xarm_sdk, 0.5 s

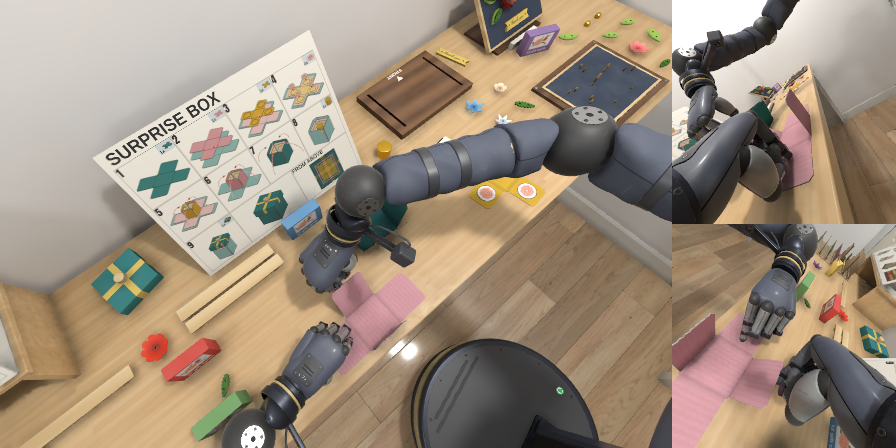R 578 34 53, -10 -8 -99, 21 97 -10, 0, tips 21 44 80, 17 48 125, 6 44 75, -10 40 66, -22 39 59. L 506 109 9, -4 -51 -86, 6 86 -51, 0, tips 21 -44 81, 17 -51 125, 6 -43 75, -10 -40 66, -23 -39 60. Base. Camera 462 134 653, 29 -30 -91, -80 -59 -6
right.set_servo_cartesian([577.8, 34.1, 53.0, -174.5, -4.7, 167.1])
right.set_gripper_position(0)
right.move_thumb(21.1, 44.3, 80.1)
right.move_index(17.3, 48.1, 124.6)
right.move_middle(6.2, 43.6, 74.5)
right.move_ring(-10.1, 40.0, 66.3)
right.move_little(-21.8, 38.6, 59.5)
left.set_servo_cartesian([506.4, 108.8, 9.5, -149.6, 0.1, 175.8])
left.set_gripper_position(0)
left.move_thumb(20.8, -44.5, 80.6)
left.move_index(16.7, -50.5, 125.2)
left.move_middle(6.3, -43.3, 74.6)
left.move_ring(-10.2, -40.2, 65.8)
left.move_little(-22.5, -39.0, 59.8)
base.move(0.0, 0.0, 0.0)

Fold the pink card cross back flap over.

right.set_servo_cartesian([537.7, 41.8, 63.3, -188.8, -11.4, 166.8])
right.move_thumb(21.4, 44.6, 80.4)
right.move_index(17.3, 47.5, 124.8)
right.move_middle(6.0, 43.2, 74.7)
right.move_ring(-10.1, 39.6, 66.1)
right.move_little(-21.7, 38.6, 59.4)
left.set_servo_cartesian([507.9, 108.4, 1.3, -150.2, 0.0, 175.9])
left.move_thumb(20.7, -44.6, 80.7)
left.move_index(14.6, -52.1, 124.4)
left.move_middle(6.1, -42.9, 74.3)
left.move_ring(-10.2, -40.2, 65.7)
left.move_little(-22.4, -38.3, 59.5)
base.move(-0.1, 0.0, 0.0)
